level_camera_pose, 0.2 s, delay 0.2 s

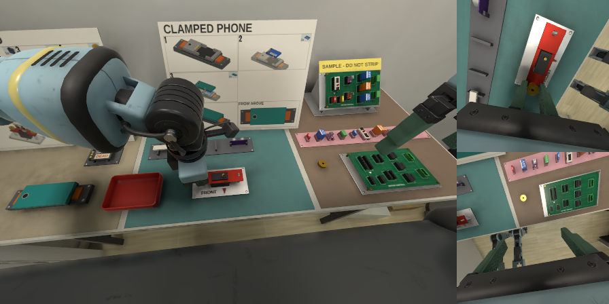R 306 199 151, 0 100 0, 99 0 10, 110. L -72 361 171, 0 100 1, 21 1 -98, 24. Base. Camera 416, 0 83 56, 100 0 0
R576550288500600500599500510110 L482590293500600501521501402024 B500500500

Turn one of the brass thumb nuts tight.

L482590293500600501521501402039
